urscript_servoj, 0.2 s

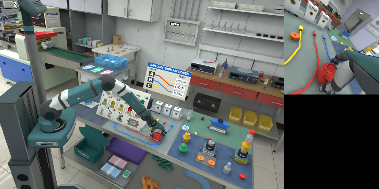R joints -13 57 84 2 0, 713 166 881, 1 0 -100, 97 22 1, 63, tips 15 4 124, 24 81 125, 7 82 125. Torso joints 701. Base. Camera 456 -902 1786, 10 88 -47, 99 -6 9
servoj([-0.2258, 0.9909, 1.4641, 0.0343, 0.0008])
rq_move(87)
set_thumb([0.015, 0.004, 0.124])
set_index([0.024, 0.081, 0.125])
set_middle([0.007, 0.082, 0.125])
set_torso([0.701])
set_base([0.000, 0.000, 0.0000])

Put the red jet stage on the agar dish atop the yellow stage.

servoj([-0.2380, 0.8707, 1.6279, -0.0070, 0.0035])
rq_move(127)
set_thumb([0.015, 0.025, 0.124])
set_index([0.023, 0.071, 0.124])
set_middle([0.007, 0.072, 0.123])
set_base([0.000, 0.000, 0.0003])
